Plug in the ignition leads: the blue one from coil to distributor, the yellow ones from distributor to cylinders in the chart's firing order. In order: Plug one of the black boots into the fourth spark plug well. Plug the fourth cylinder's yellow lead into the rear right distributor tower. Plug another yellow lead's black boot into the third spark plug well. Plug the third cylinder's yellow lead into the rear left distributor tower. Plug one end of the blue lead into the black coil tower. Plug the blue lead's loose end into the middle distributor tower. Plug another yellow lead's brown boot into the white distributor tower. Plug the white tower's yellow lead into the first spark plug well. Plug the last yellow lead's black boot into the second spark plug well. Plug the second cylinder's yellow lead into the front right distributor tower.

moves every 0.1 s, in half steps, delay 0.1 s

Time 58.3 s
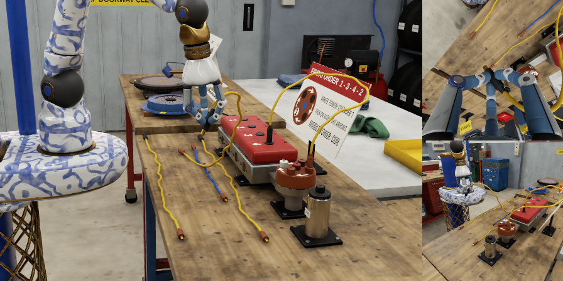C518 R503580537517598505584483552012t500487644i515504644m487504644e424493570

hold
Rt500501499
R498498504502502499500
R494492522508514494500
R491486540511526489500t500501500i484496491
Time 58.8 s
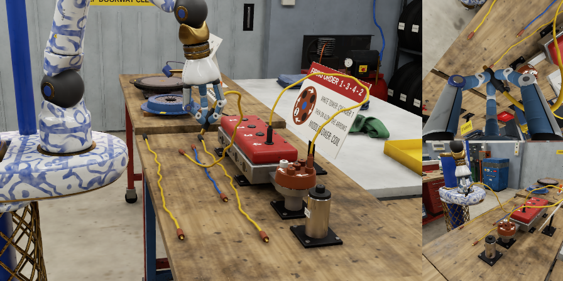C518 R503580537517598506584482551012t500487644i515504644m487504644e424493571

R489486554511532484500
R495488562509532485500
R500492568509534485500
R503496576506534485500m513496492
R508500585505534486500
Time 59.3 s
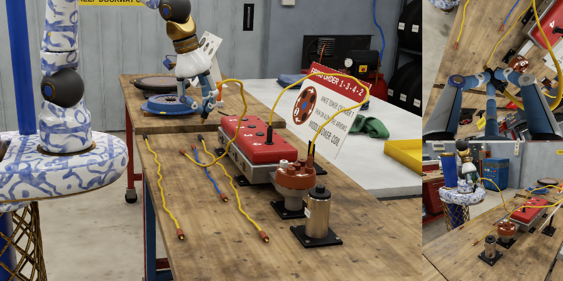C518 R502577551531595508591468526012t500487644i515504644m487504644e412490579

R513504591505534486500
R518508595502534486500m513497493
R523512598499534486500
R525514602499532488500
R527516603499530488500
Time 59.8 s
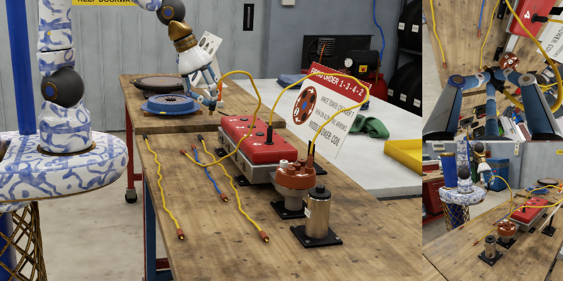C518 R506578575544590498590456495012t500487644i515504644m487503643e404490585

R530518601499530488500
R533516598500528490500
R537518597500526490500
R542520597499522488500i484496491
R548520595498518491500e619536507
